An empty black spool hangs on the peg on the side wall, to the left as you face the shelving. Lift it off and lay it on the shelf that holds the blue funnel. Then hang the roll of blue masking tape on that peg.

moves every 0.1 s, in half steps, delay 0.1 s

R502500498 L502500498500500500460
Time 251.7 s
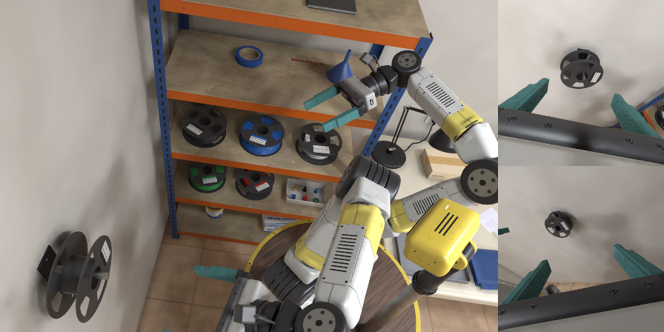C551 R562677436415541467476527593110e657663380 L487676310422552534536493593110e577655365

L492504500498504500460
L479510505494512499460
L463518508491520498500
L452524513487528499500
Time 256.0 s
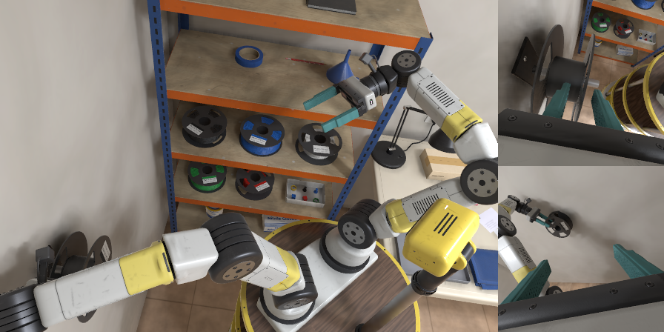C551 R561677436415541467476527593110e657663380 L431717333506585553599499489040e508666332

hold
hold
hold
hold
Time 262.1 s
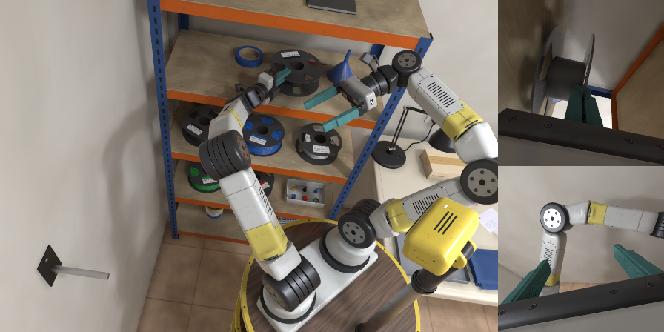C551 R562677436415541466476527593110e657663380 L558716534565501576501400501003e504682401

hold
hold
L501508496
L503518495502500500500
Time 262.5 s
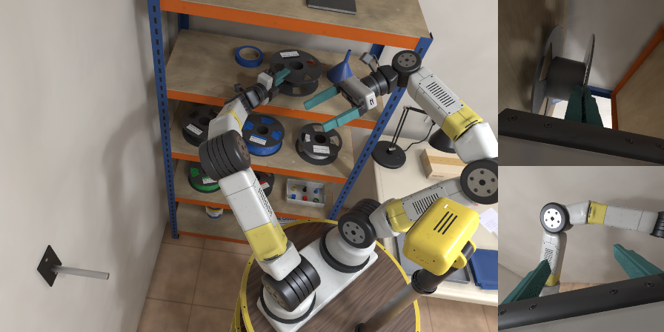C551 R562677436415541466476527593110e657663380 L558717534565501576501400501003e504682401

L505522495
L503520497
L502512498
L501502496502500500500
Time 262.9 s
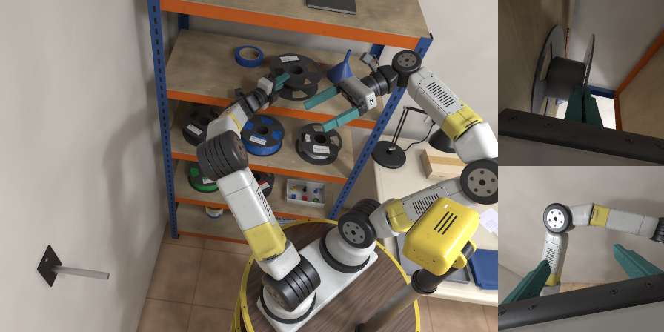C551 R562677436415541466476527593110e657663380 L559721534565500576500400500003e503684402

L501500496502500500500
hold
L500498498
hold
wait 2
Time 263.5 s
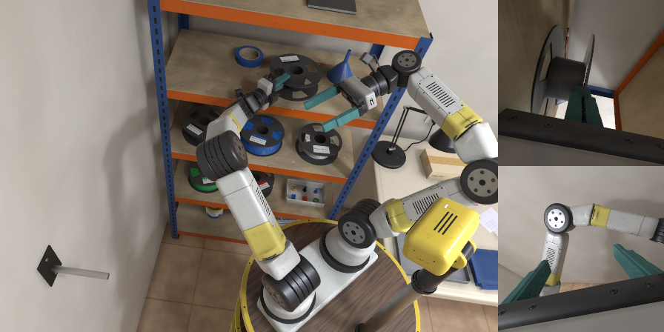C551 R562677436415541466476527593110e657663380 L559721534565500576500400500003e503684402

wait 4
L502498498502500500539
L502498498500500500500
hold
hold
L499498496
hold
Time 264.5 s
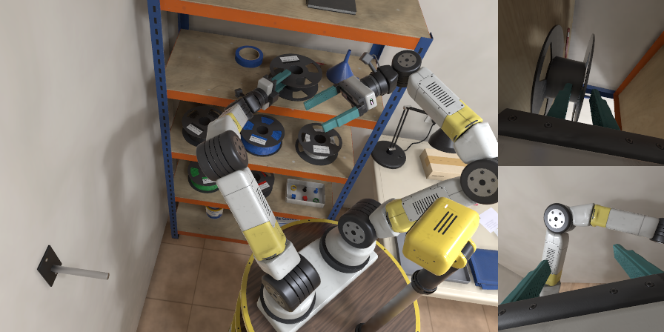C551 R562677436415541466476527593110e657663380 L559721534565500576500400500042e503684402

hold
L491498486
L476498466
L455498445500500502500
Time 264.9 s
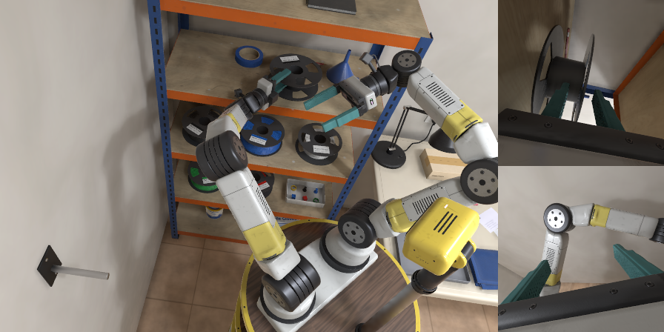C551 R562677436415541466476527593110e657663380 L558721533565500576500400500042e502684402

L439496428501500504500
L441496439503496514500
L458498470504492526500
L474502496504490534500
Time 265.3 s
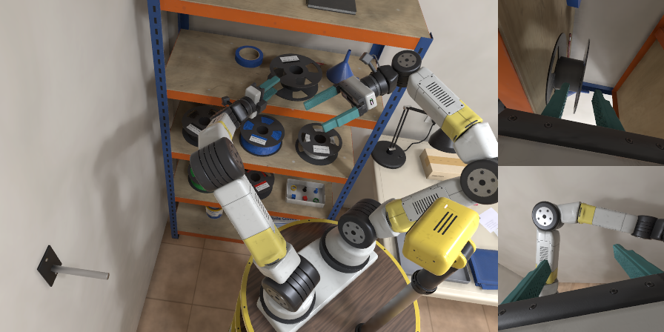C551 R562677436415541466476527593110e657663380 L546721520563502577505400499042e500677390

L479502505506488538500
L481502508506486538500
L482502512504486536500
L481502517504488536500
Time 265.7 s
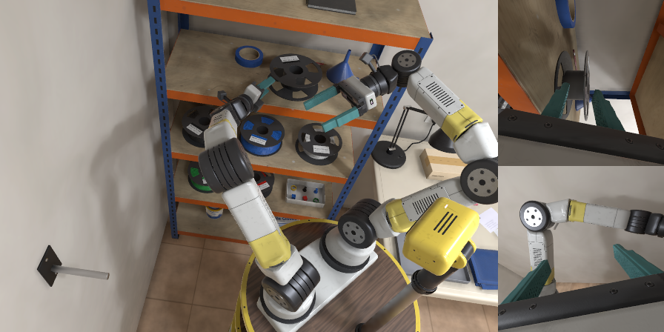C551 R562677436415541466476527593110e657663380 L541721521552516584534406497042e507671385

L480500521504488536500
L479502527502488536500
L480502531502488536500
L477500536502488536500
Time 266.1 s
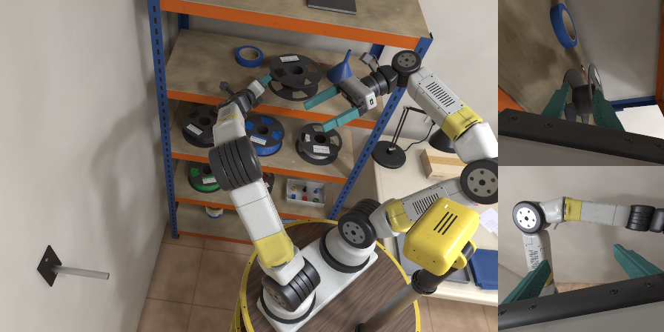C551 R562677436415541466476527593110e657663380 L536722527539527588559419499042e512669386

L478500540502488536500
L479500544502488536500
L478500546502488536500
L478500546500490537500
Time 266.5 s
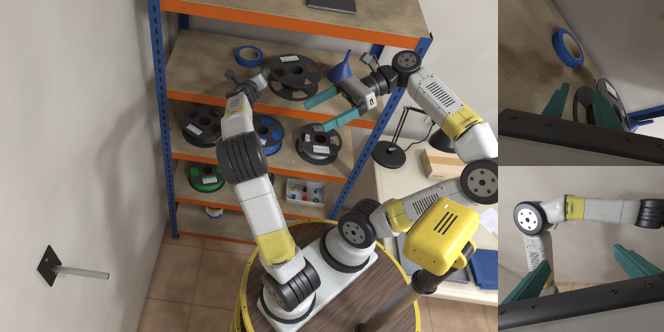C551 R562677436415541467476527593110e657663380 L532723535525534591577436503042e514669390

L476500547500490537500e528508541
L474498549500488537500e512520544
L477498552495490534500e484538547
L472498556491490533500e474552555
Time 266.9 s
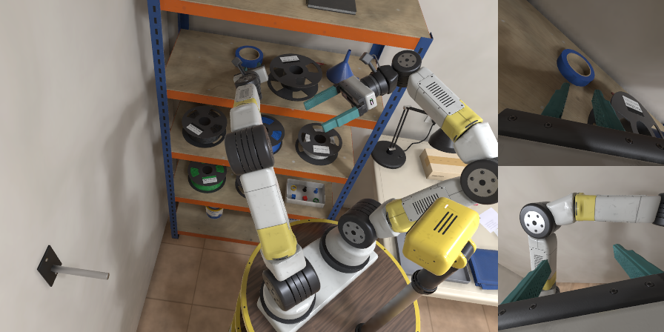C551 R562677436415541467476527593110e657663380 L526723548505539592592463510042e516674401

L469500562485492534500e483562569
L470500566483494533500
L470500566478494530500
L472502560479496523500
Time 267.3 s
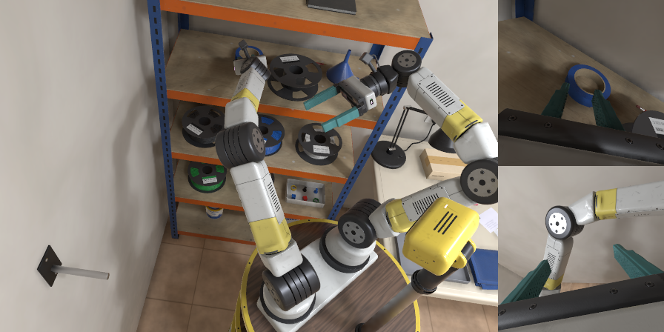C551 R562677436415541467476527593110e657663380 L521724560492548587597484517042e514685413

L481502543483498516500
L487500523490498512500
L494498508
L498496498500498502500
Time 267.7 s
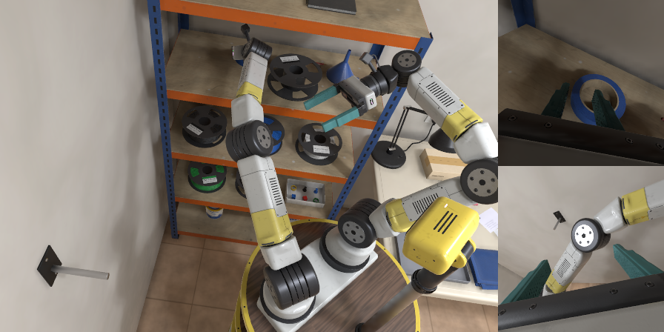C551 R562677436415541467476527593110e657663380 L516725571484558580598500520042e523699429

L497496497
hold
hold
L497506513
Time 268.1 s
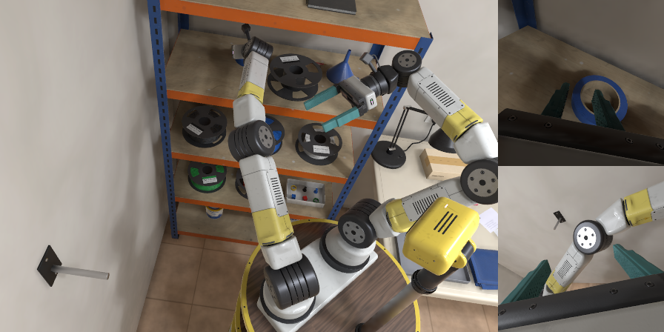C551 R562677436415541467476527593110e657663380 L516725571483558580598500521042e523699429

L492514526
L492526528
L493528522
L497528513
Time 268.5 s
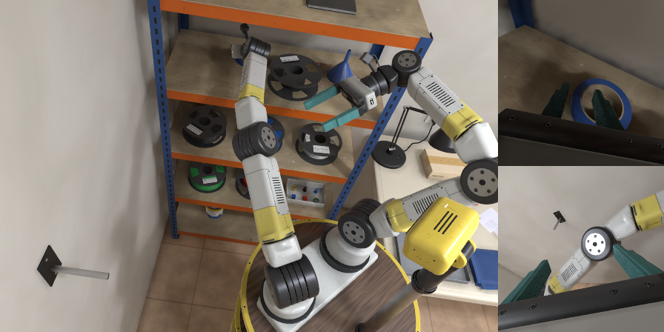C551 R562677436415541466476527593110e657663380 L514729576483558580598500521042e528708436

L497526505
L498514500
hold
hold
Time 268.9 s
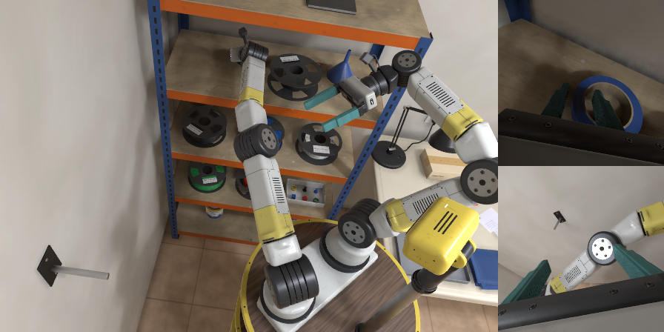C551 R562677436415541466476527593110e657663380 L514733578483558580598500521042e528710437

L499498494502500500460
L499498494502500500460
L499498494500500500460
L501496496500500500469
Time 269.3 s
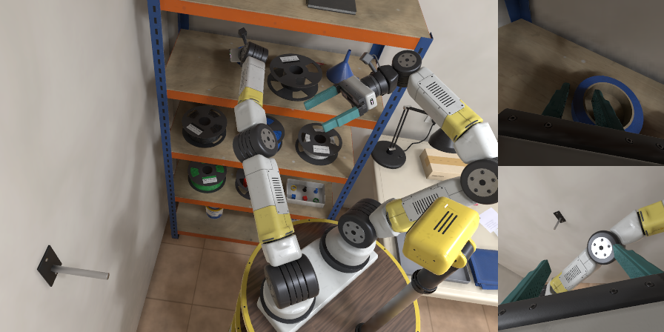C551 R562677436415541466476527593110e657663380 L514734578483557580598500521031e527710437

hold
hold
L501498496
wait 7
L501496494
hold
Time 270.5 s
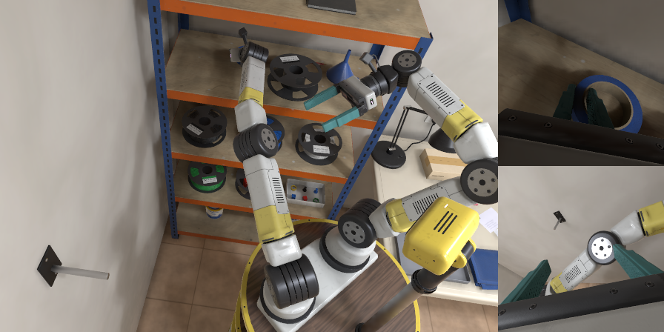C551 R562677436415541466476527593110e657663380 L514734578483557580598500521022e527710437

hold
hold
L494480481
L486464464500504500500
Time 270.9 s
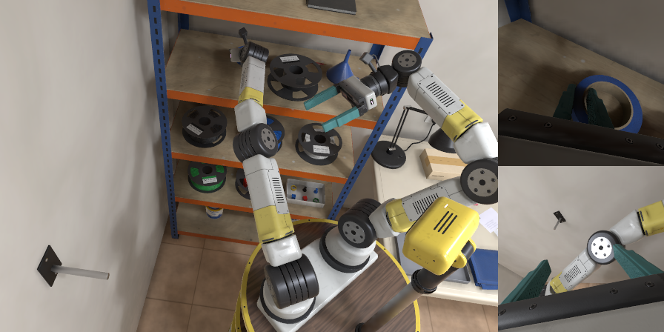C551 R562677436415541466476527593110e657663380 L514733578483557580598500521022e527710437

L476462438496516501500
L473476418492526502500
L472486404489532505500
L475496397483534506500
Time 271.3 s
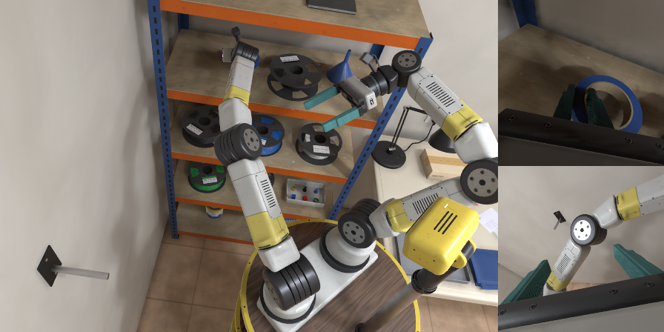C551 R562677436415541466476527593110e657663380 L509727564492560580600503508022e514699425

L474500395479532507500
L472500394477530509500
L472502394476530510500
L471502392474528510500
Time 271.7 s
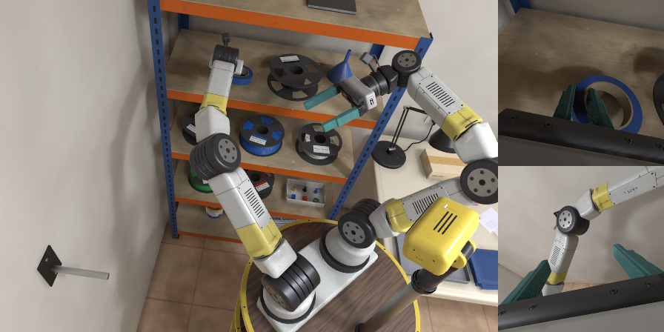C551 R562677436415541466476527593110e657663380 L503727542504571570598509485022e498693409

L471504392474528510500
L471504392476528510500
L471504392476528510500
L471504390474528510500
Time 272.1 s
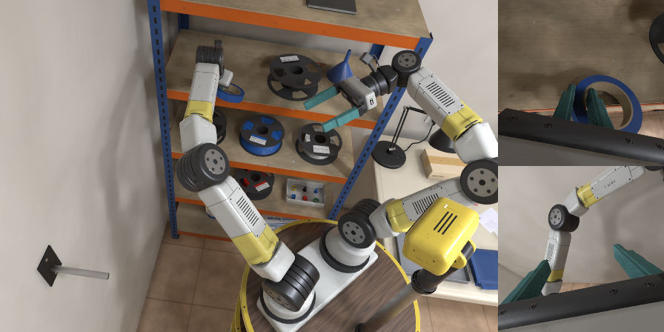C551 R562677436415541466476527593110e657663380 L496728519511583555592512463022e491690397

L471506390474528510500
L471508388474528510500
L473506387474528510500
L470506386474528510500
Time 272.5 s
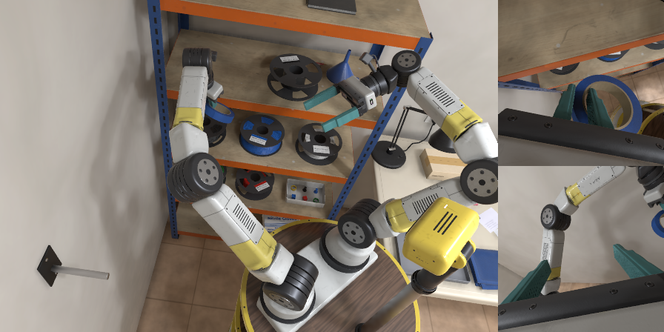C551 R562677436415541466476527593110e657663380 L489730493513593533580510441022e487687385

L470506386474526510500
L470508386474526510500
L470508384474528510500
L470508384474528510500
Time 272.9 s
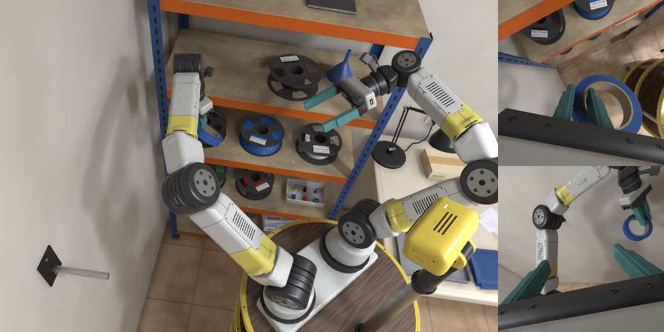C551 R562677436415541466476527593110e657663380 L483731471510598516568505426022e486684377

L470508384474526510500
L470506386474526510500
L470506386474526510500
L472508385474526512500
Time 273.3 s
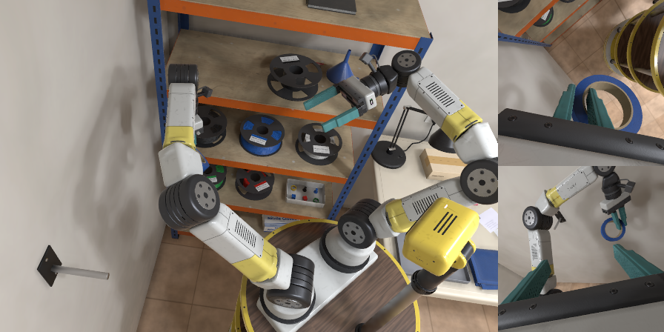C551 R562677436415541466476527593110e657663380 L476734444502600493550493414022e487680362

L472508385474528512500
L470506386474526510500
L473506387474526510500
L473506389472526512500e540468452
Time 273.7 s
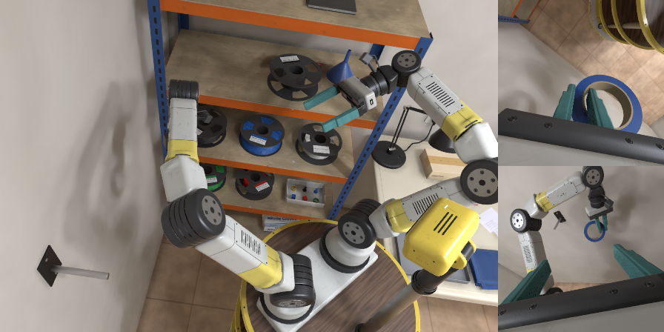C551 R562677436415541466476527593110e657663380 L470736420491597476533480408022e491675349

L473504391472526512500e556458457
L474502393474526512500
L474504395474524510500
L474504395474524510500
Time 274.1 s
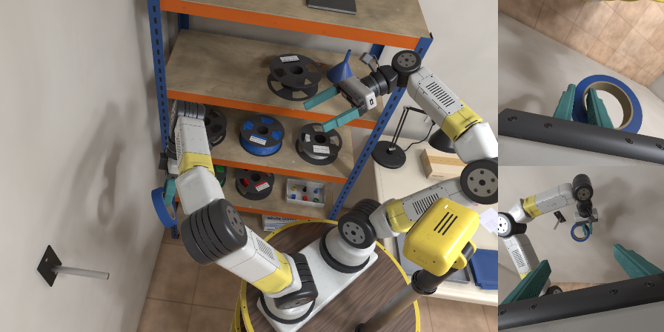C551 R562677436415541466476527593110e657663380 L464737396476589461517464408022e503667339

L475502397474524512500
L477500399474524514500e536490449
L476500401472524512500
L475500399472524512500
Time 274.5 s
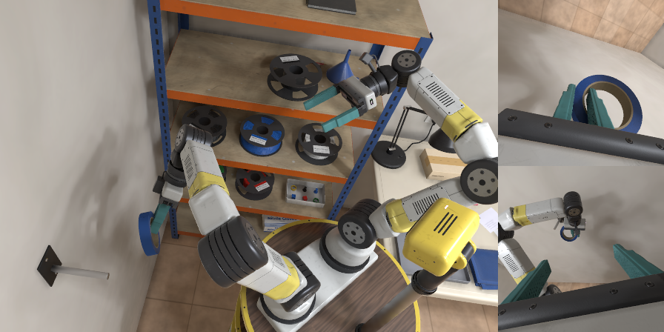C551 R562677436415541466476527593110e657663380 L459738377462579451506450414022e510665330

L476498401474524512500
L478498402474524512500
L479498406474522512500
L480496412476520514500
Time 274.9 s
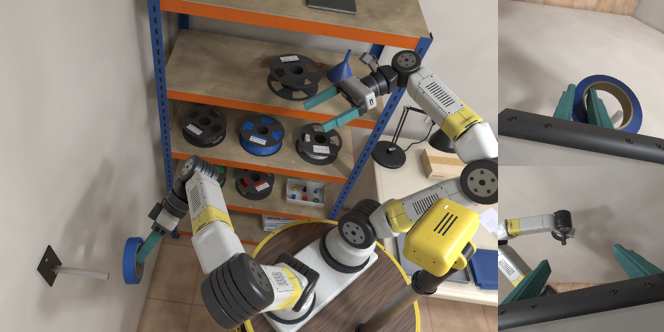C551 R562677436415541466476527593110e657663380 L452738353444562446495432427022e513672309

L485496432480516511500
L492498455485512507500
L497498478
hold
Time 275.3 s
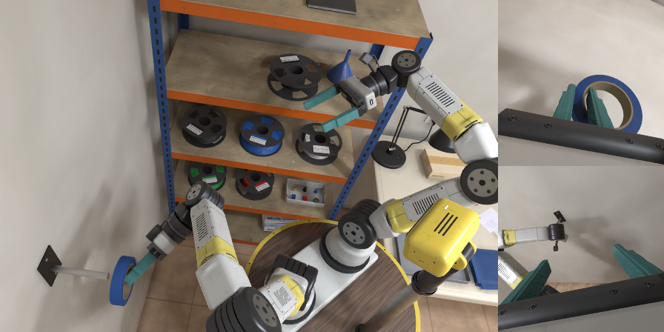C551 R561677436415541466476527593110e657663380 L450738343436553445493424435022e516676300

hold
hold
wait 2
L504500501
hold
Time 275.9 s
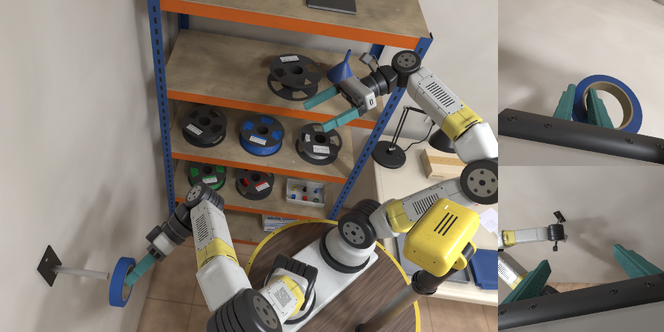C551 R561677436415541466476527593110e657663380 L450738343436553445493424435022e516676299

hold
hold
L484498502
L462498504498502500500
L444498506
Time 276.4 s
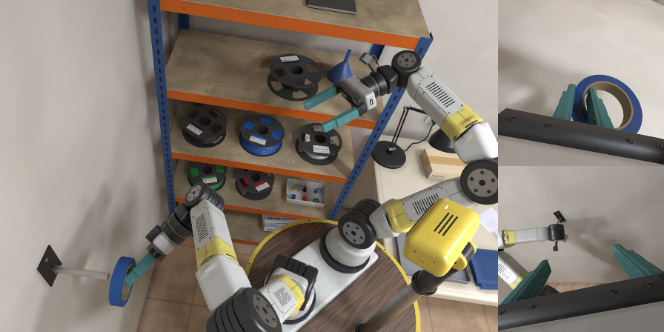C551 R562677436415541467476527593110e657663380 L448738343436553445493424435022e515676300

L434496509498502498500
L430496510498504498500
L432498509
L448506506
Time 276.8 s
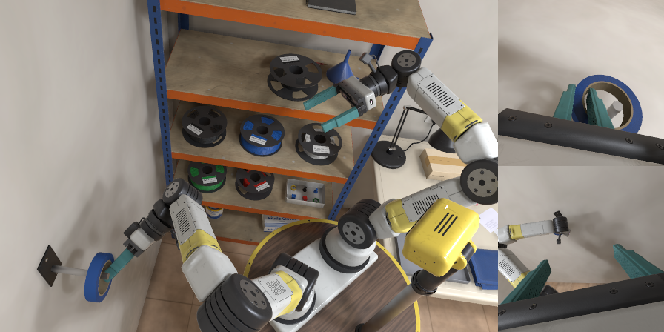C551 R561677436415541467476527593110e657663380 L432738345436553445491423437022e509675307

L466512504498502500500
L482516502
L494514501e484512500
L502508500
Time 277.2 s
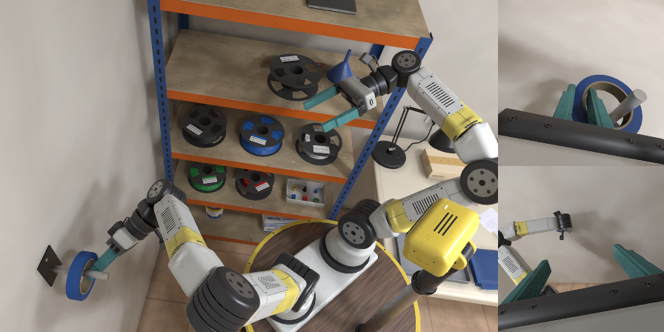C551 R561677436415541467476527593110e657663380 L425741346435553445490422438022e506676309

hold
hold
L502498500
L502498500500500500520
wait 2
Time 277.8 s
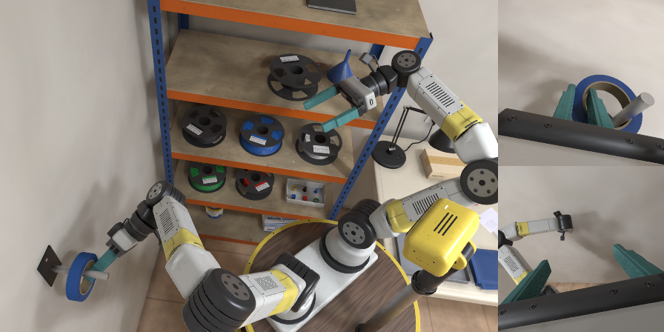C551 R561677436415541467476527593110e657663380 L425742346435553445490423438022e505677308

hold
hold
hold
L504498501
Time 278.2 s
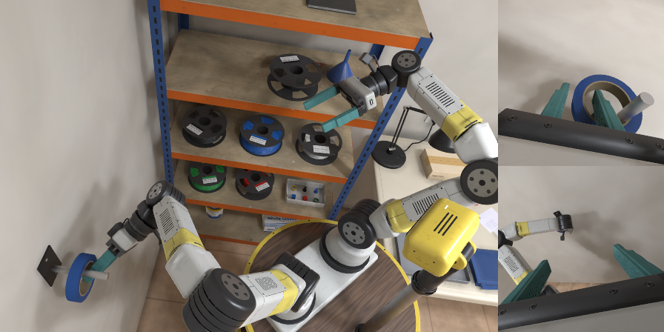C551 R561677436415541467476527593110e657663380 L425742346435553445490422438042e505677309

L518490506
L534482515
L548472524
L558464532
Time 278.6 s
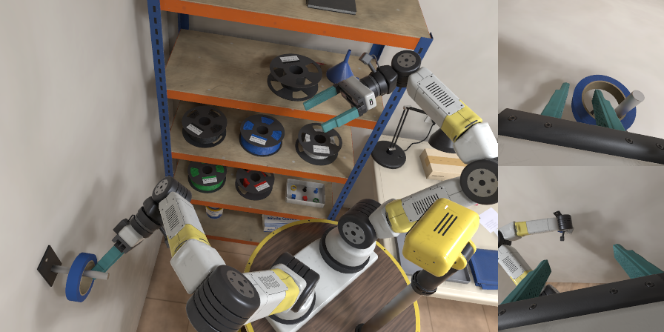C551 R561677436415541466476527593110e657663380 L430739349435553445490422438042e506675309

L564460539e519480518
L567456542e519478522
L565454543e539464534
L559456542e542462540
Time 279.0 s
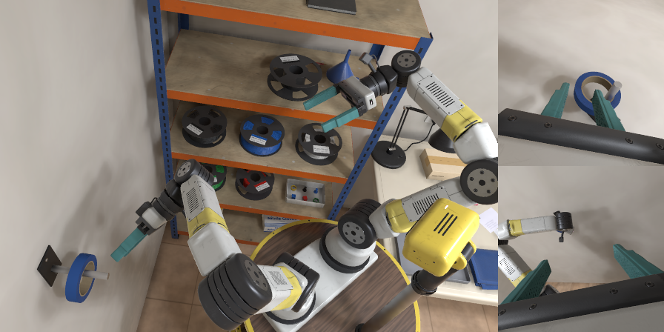C551 R561677436415541466476527593110e657663380 L443730357435553445490422438042e511670313

L546466533e525476529
L532478522e510488516
L516488509e504494509
hold
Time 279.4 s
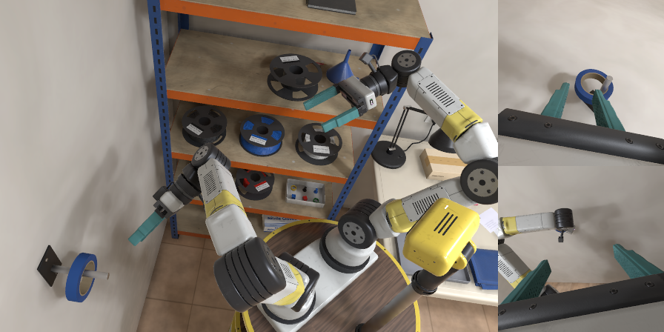C551 R562677436415541466476527593110e657663380 L452724364435553445490422438042e517665319

L502498498
hold
hold
hold
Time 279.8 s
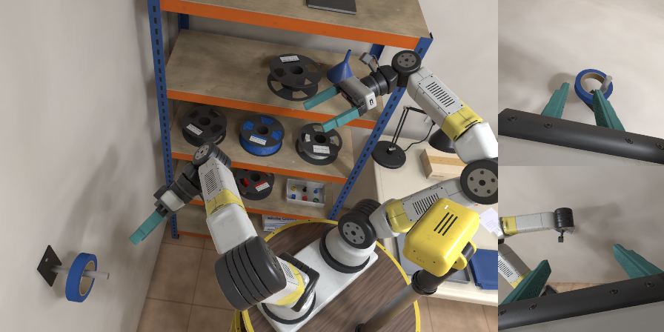C551 R562677436415541467476527593110e657663380 L452724364435553445490422438042e517665320

hold
hold
hold
hold
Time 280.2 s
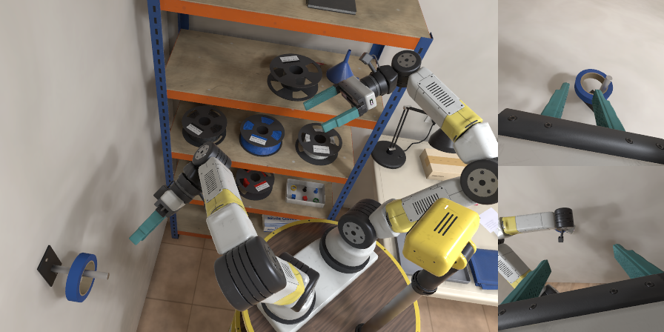C551 R562677436415541467476527593110e657663380 L452724364435553445490422438042e517665320

done
